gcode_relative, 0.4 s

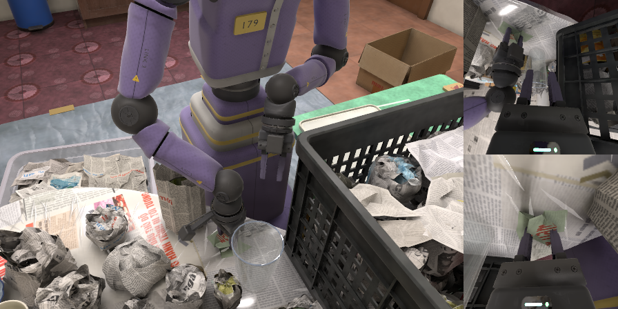R 274 -147 13, 0 0 -100, -96 -27 0, 27. L 257 -36 161, 41 -29 -86, 57 82 0, 24. Camera 717 -340 721, -67 31 -68, 41 91 0

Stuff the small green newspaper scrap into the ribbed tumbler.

T1 G91 G1 X-0.5 Y1.0 Z1.0 A-0.1 B0.2 C0.1 S19.7
